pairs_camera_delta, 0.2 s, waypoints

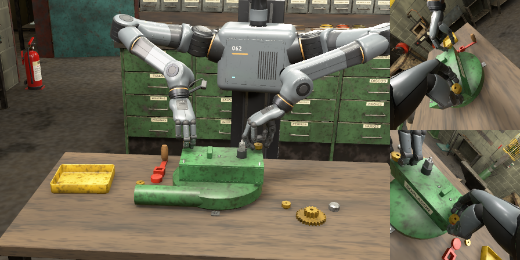R -23 36 1563, -1 92 38, 18 38 -91, 30, tips 17 24 123, 26 70 124, 6 70 124, -13 40 66. L 201 43 1545, 0 93 37, 99 -4 10, 30, tips 17 -23 123, 26 -70 124, 6 -71 125, -13 -40 67. Base. Camera 763, 0 -93 -38

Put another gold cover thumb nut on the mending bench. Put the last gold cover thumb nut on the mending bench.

R: position x=+0 y=+1 z=-1 rotation rx=+0.0 ry=+16.2 rz=+6.6 grip=+1 thumb thumb_x=+0 thumb_y=+0 thumb_z=+0 index index_x=+0 index_y=+0 index_z=+0 middle middle_x=+0 middle_y=+0 middle_z=+0 ring ring_x=+0 ring_y=+0 ring_z=+0 | L: position x=+0 y=+0 z=+0 rotation rx=+0.0 ry=+16.9 rz=+6.3 grip=+1 thumb thumb_x=+0 thumb_y=+0 thumb_z=+0 index index_x=+0 index_y=+0 index_z=+0 middle middle_x=+0 middle_y=+0 middle_z=+0 ring ring_x=+0 ring_y=+0 ring_z=+0 | base forward=+0 left=+0 turn_left=+0.0
